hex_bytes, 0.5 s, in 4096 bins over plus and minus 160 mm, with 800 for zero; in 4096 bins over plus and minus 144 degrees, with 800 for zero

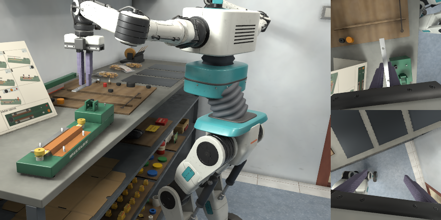R 236 229 1912, 0 100 0, 73 0 69, 128. L -273 287 1189, 0 100 1, 98 0 -21, 15. Base. Camera 428, 2 30 95, 100 -5 0

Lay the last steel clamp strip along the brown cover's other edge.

8008008008008008000002799E37A3800800800FFA800800800
